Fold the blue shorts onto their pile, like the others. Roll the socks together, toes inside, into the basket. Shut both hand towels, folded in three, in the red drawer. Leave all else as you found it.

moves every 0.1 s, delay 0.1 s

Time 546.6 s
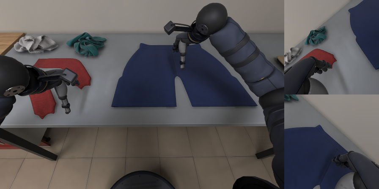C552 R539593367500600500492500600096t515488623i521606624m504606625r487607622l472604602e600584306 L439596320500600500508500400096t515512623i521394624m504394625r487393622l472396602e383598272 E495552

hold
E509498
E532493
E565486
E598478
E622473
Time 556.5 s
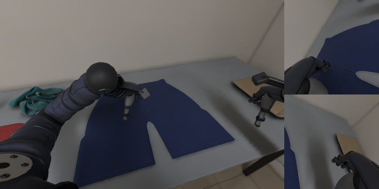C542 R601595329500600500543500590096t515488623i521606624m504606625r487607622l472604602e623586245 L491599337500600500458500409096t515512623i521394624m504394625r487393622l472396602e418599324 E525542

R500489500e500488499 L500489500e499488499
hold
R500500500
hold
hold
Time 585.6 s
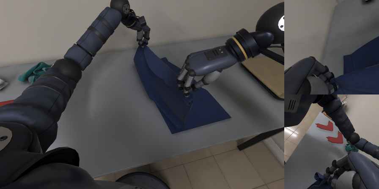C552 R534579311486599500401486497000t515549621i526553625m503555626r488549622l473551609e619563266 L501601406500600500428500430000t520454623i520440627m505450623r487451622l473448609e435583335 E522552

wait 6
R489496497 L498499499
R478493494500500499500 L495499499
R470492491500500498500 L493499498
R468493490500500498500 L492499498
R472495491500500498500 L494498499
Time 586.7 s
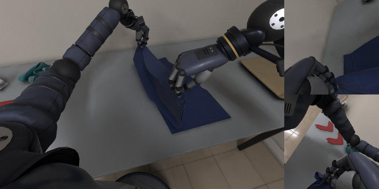C552 R524577308488599499401488497000t515549621i526553625m503555626r488549622l473551609e613560272 L499601406500600500428500430000t520454623i520440627m505450623r487451622l473448609e433584334 E522552

R479497493500500498500 L497499499
R490501496
R501506500 L502502500
R514515503500500502500 L505505501
R523523505500500504500 L509508502
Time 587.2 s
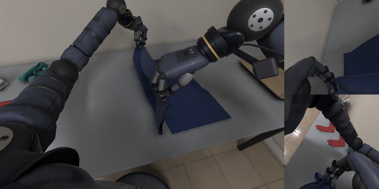C552 R517577306490600499401490496000t515549621i526553625m503555626r488549622l473551609e611559275 L498601405500600500428500430000t520454623i520440627m505450623r487451622l473448609e433584334 E522552

R527524506500500504500e516519480 L511509502
R528520507500500503500e515515480 L510508502
R528515507500499503500e512514482 L509508503499499501500
R528512507500499503500e511512483 L510508503
R530511508500499503500e510509484 L511507503499499501500
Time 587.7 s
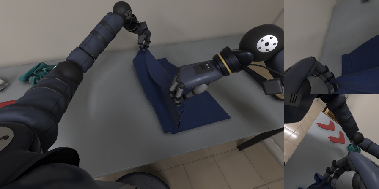C552 R532590310483599499402483496000t515549621i526553625m503555626r488549622l473551609e620571263 L504607407499600499429498430000t520454623i520440627m505450623r487451622l473448609e438585335 E522552

R531511508499499503500 L511507502499498501500
R531510508500499503500 L511507502499498501500
R529511508500499503500 L511508503499499501500
R528513508500499503500 L511508503499499501500
R527515508500499503500 L511509503499499502500
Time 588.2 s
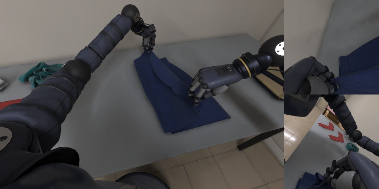C552 R549596315477597499403477494000t515549621i526553625m503555626r488549622l473551609e623576256 L509611408497600497430495428000t520454623i520440627m505450623r487451622l473448609e445585336 E522552

R526517507499499503500 L510509503
R525518506499499503500 L511509503499499501500
R524520506500499503500 L510509503499498501500
R523522506500498504500e500507496 L511510502499498501500
R522523506500498504500 L511511503499499501500
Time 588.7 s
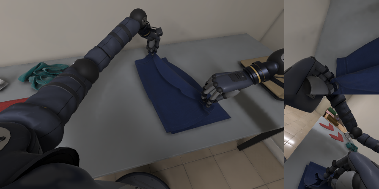C552 R563606318470596497405470492000t515549621i526553625m503555626r488549622l473551609e624581252 L515616410495600494432492427000t520454623i520440627m505450623r487451622l473448609e452584336 E522552

R521524506500499503500 L511512503499499501500
R519525506499499503500 L510513503499499502500
R517526505499500504500 L510513503499499502500
R514525504500500504500 L509513502498499501500
R512523503500500503500 L508514502498499501500
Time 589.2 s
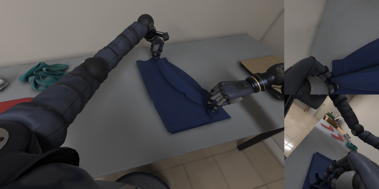C552 R573620321463593496408463491000t515549621i526553625m503555626r488549622l473551609e621587252 L521623411492599491434488426000t520454623i520440627m505450623r487451622l473448609e461582336 E522552

R509518502500500502500 L506511502499499501500
R506514502500500502500 L504508501
R503507501 L502504500
hold
hold
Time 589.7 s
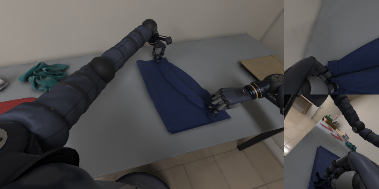C552 R577627322459591496409459490000t515549621i526553625m503555626r488549622l473551609e620589253 L524628412491599490435486425000t520454623i520440627m505450623r487451622l473448609e465582335 E522552

hold
L500500500
R501500500
R502500500500500499500t504519490i494486494m501491496r500501500l500502500 L501500500t499478488i500521492m500503499r500499500l500499500
R502499501500500498500t502504498i494493497m501496498r500504500l500505500 L502500501501500499500t496492497i501513496m500498501r500495500l500496500
R503499501500500497500t500487502i495506500m501505499r500511500l500512500 L503499502t495510501i501501498m500490502r501493499l500490500
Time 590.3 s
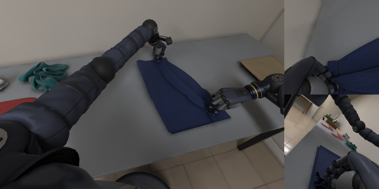C552 R577627323461592496409461490000t514549621i525554625m503556626r488551622l473553609e620589253 L524628412491599490435487425000t521455623i521439627m504450623r487449622l473447609e465582335 E522552

R503500501500500497500t501488503i497503500m501501499r500507500l500506500 L502500502501499499500t494509501i500504498m500493502r500493500l500494500
R503500500501500497500t502478503i497511500m501508499r500511500l500508500e503494500 L503500501t493518501i500496498m500485501r500489500l500492500
R503499500501500497500t501490502i498506500m500505500r500504500l500503500 L502500501501500499500t495510501i500498499m500492501r500495501l500496500
R503499501500500497500t500489501i498514500m500513500r500510500l500508500 L502499501502500499500t498513500i500490500m500489500r500490500l500489500
R503500501500500497500t500498500i499507500m500506500r500503500l500505500 L502500501502500499500t501503500i500496500m500498500r500495500l500494500
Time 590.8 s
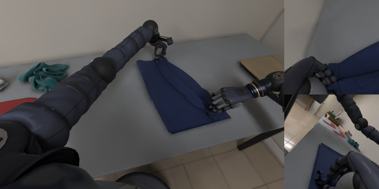C552 R579627323466594496406466490022t515528625i520565625m504566625r488564622l473564609e621587254 L525628413493599493435490425022t513473624i521437625m504434625r487437622l472435609e466582335 E522552

R503500501500500497500t500493500i499513500m501512500r500509500l500510500 L502501501501500499500t502506500i500491501m500494500r500490500l500490500
R503500501500500497500t500497500i500507500m501506500r500503500l500505500 L503500501501500498500t501501500i500497500m500498500r500496500l500496500
R504500500501500497500t500492500i500511499m501511499r500509500l500509500 L503500501t500507500i500492500m500492500r500492500l500492500
R503500500501500497500t500496500i500506499m500505499r500504500l500505500 L502500501501500499500t500502500i500498500m500498500r500498500l500498500
R503499501500500497500t500492500i500510499m500509499r500508500l500508500 L503500501502500499500t500508500i500492500m500492500r500492500l500493500
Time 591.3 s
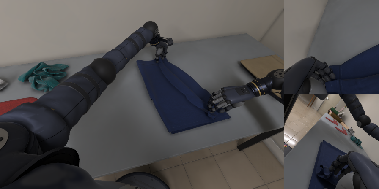C552 R581627324472596497405472490045t515520625i520581624m504581624r488574622l472576609e621585254 L527628414496600495435493425038t515480624i521427625m504426625r487426622l472424609e466583335 E522552

R503499501500500497500t500494500 L503500502l500494500
R506501502i500504500m500504500 L504500502502500499500i500495500
R511502502500501498500m500499501 L508500502502499498500
R515502503500501497500i500498501m500497501 L511500503503499497500
R519502505501502496500i501497501m500496501 L515499504505498496500
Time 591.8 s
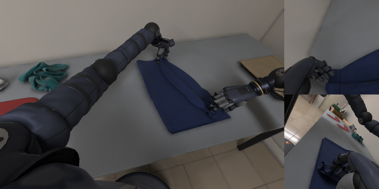C552 R586628325476597497403476491056t515515625i520586624m504585625r488579622l472581609e621584255 L531628415499600499435498424050t515485624i521421625m504421625r487420622l472418609e468583334 E522552

R521503506501502495500i501496501m500496501 L516500504506498496500
R521502505500502495500i500496500m501496500 L517500503506498495500
R520501505500502495500i500496500m500497500 L516500503506497495500
R518501505501502494500 L515500502506497495500
R514500504501502494500 L512500501507497495500
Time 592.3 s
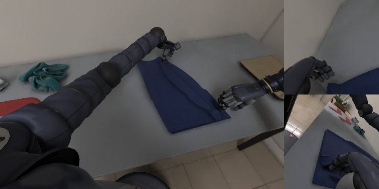C552 R598629328486599499401486495051t515514625i521580625m504580625r488579622l472581609e621581256 L540628417507599510440513421050t515486624i521421625m504420625r487420622l472418609e471586333 E522552

R512499503500502495500 L509500501507497495500
R510497502500503496500 L508498500504498497500
R508494502500505498500 L508494497501499499500
R507489502500506500500 L509488494500499499500
R506484501500505500500e505490496 L508483493501498500500
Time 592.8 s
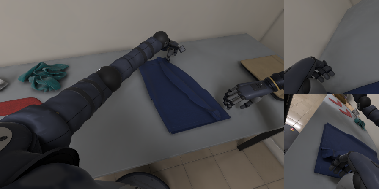C552 R603626329491600500400491502050t515514625i521580625m504580625r488579622l472581609e622579256 L545626417512598517443521420050t515486624i521421625m504420625r487420622l472418609e470588332 E522552

R504480501500505500500 L506481492
R503479501500505500500 L505481491500499500500
R502482500500504500500 L504483492e496496503
R501486500500503500500 L504486493e496495503
R500492500 L502492496
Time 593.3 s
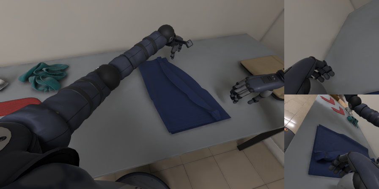C552 R605617330491600501401491510050t515514625i521580625m504580625r488579622l472581609e625575254 L548616412512598518445521419050t515486624i521421625m504420625r487420622l472418609e469587333 E522552

hold
hold
R491500502500501499500 L498500497
R480500505500501497500 L495500493
R468500509499502495500 L491501490500502499500
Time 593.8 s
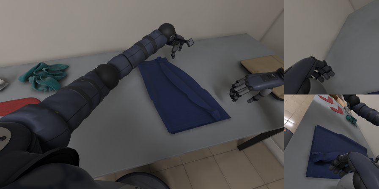C552 R601616331493600501401493511050t515514625i521580625m504580625r488579622l472581609e624575254 L547616411511598517445521419050t515486624i521421625m504420625r487420622l472418609e467588333 E522552

R460501511499503494500 L489501488501503499500
R459502511499503494500e494498511 L488502488501503500500
R462502510499503494500 L488502488500503500500
R465502508499504494500 L489503489500503499500
R468504507500504494500 L489504490500503499500
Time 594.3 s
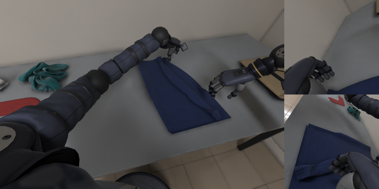C552 R581617336505600498402505518050t515514625i521580625m504580625r488579622l472581609e621574261 L541617404514597518441523423050t515486624i521421625m504420625r487420622l472418609e456594332 E522552

R472505505500503494500 L488504492501503500500
R474505503499503494500 L488505493501503500500
R478506501499503495500 L489506494500503499500
R481508499499503495500 L489508495500503499500
R484516498e496502504 L489516496
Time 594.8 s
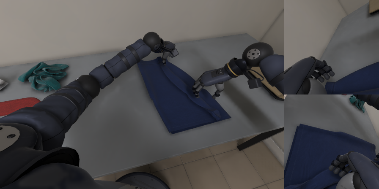C552 R568620338516599496404517523050t515514625i521580625m504580625r488579622l472581609e617574266 L535620401516597519437524427050t515486624i521421625m504420625r487420622l472418609e448598330 E522552

R488523498500501499500 L489524496
R492523498 L492523497
R496518498 L495518499
R501510499 L500510501
R506503501 L504503502
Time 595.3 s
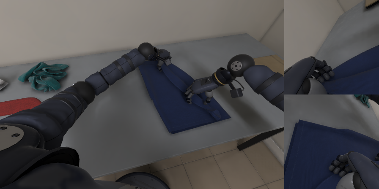C552 R564630337517598495405518524050t515514625i521580625m504580625r488579622l472581609e615578266 L532630400516597518436524427050t515486624i521421625m504420625r487420622l472418609e444603327 E522552

R510500503 L509499504
R513500503 L511500505
R515500504 L513500505
R516500504 L514500506
R516500504 L514499506
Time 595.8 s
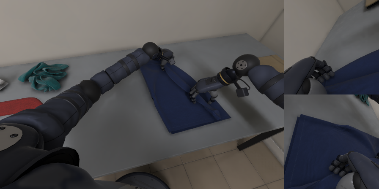C552 R571631339517598495404517524050t515514625i521580625m504580625r488580622l472581609e616578266 L538630402516597518436524427050t515486624i521421625m504420625r487420622l472418609e451601328 E522552

R516500504 L514499507
R516500503 L514500507
R517500503 L515500506
R518500503 L515499506
R518500503 L516499507
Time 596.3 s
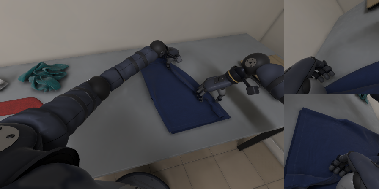C552 R580631341517599495404517524050t515514625i521580625m504580625r488580622l472581609e617578265 L546630406516597518436524427050t515486624i521421625m504420625r487420622l472418609e461597329 E522552

R518499503m500499500 L517499508
R519499502 L517500508
R519500502 L517500508
R519500502 L517499508
R517499502e501495500 L516499508
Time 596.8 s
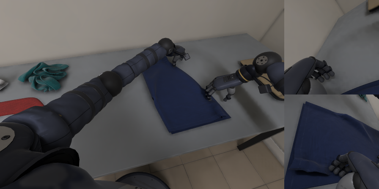C552 R591630342517599495404517524050t515514625i521580625m504579625r488580622l472581609e617577264 L555630411516597518436524427050t515486624i521421625m504420625r487420622l472418609e474591329 E522552

R516499501e502494500 L514499507
R515499501 L511499506
R512499501 L509498504
R509496502 L507496503
R507493502 L505493501
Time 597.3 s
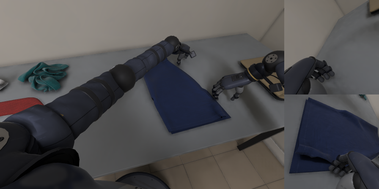C552 R598630343517599495404517524050t515514625i521580625m504579625r488580622l472581609e617575265 L561629413516597518436524427050t515486624i521421625m504420625r487420622l472418609e484583328 E522552

R506488502 L503489501e501489503
R504486501 L502486501
R503487500 L500487501
R502490500 L500490499
L500494500
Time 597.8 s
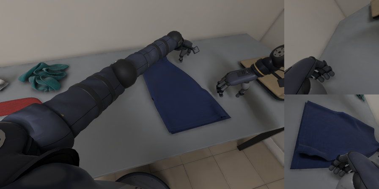C552 R601623343517598496405517524050t515514625i521580625m504579625r488580622l472581609e618572265 L562623414516597519436524427050t515486624i521421625m504420625r487420622l472418609e484580330 E522552

hold
hold
hold
R495497493 L492496500500499500500
R489493485 L482493501501498499500
R484491477 L470491502502496499500
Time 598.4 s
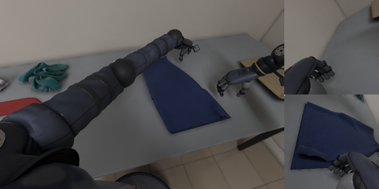C552 R599622341517598495405517524050t515514625i521580625m504579625r488580622l472581609e620572262 L560622414516597519437525426050t515486624i521421625m504420625r487420622l472418609e478582331 E522552

R480490472 L464489502503495498500
R481492471 L463491504503494498500
R483495474 L466494505502494498500
R484497477e509497484 L471496506502495498500
R486499480 L474499507503495498500
